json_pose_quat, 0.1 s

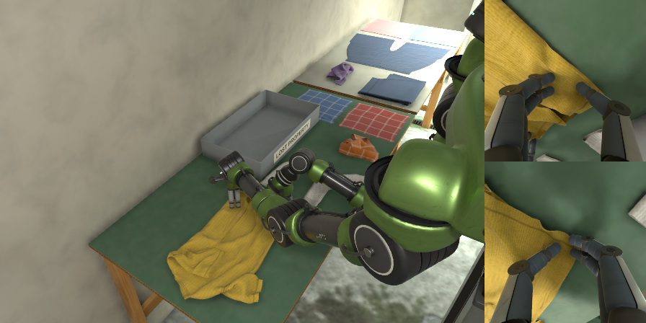R 526 -153 18, 1 0 -100, -76 -65 -1, 12, tips 0 -15 145, 12 14 146, -12 14 146. L 692 -105 20, 0 1 -100, 67 -74 0, 32, tips 0 25 145, 12 -24 146, -12 -24 146. Base. Camera 39 663 1004, 48 -61 -62, -80 -59 -4
{"right": {"position": [0.526, -0.153, 0.018], "rotation": [0.002, -0.908, 0.420, -0.003], "gripper": 0.012, "thumb": [0.000, -0.015, 0.145], "index": [0.012, 0.014, 0.146], "middle": [-0.012, 0.014, 0.146]}, "left": {"position": [0.692, -0.105, 0.020], "rotation": [0.003, -0.934, -0.358, -0.001], "gripper": 0.032, "thumb": [0.000, 0.025, 0.145], "index": [0.012, -0.024, 0.146], "middle": [-0.012, -0.024, 0.146]}, "base": [0.000, 0.000, 0.000]}

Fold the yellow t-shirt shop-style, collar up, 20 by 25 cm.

{"right": {"position": [0.514, -0.154, 0.014], "rotation": [0.001, -0.908, 0.420, 0.000], "gripper": 0.013, "thumb": [0.000, -0.015, 0.146], "index": [0.012, 0.014, 0.147], "middle": [-0.012, 0.014, 0.147]}, "left": {"position": [0.692, -0.105, 0.016], "rotation": [0.002, -0.934, -0.358, 0.000], "index": [0.012, -0.024, 0.147]}}
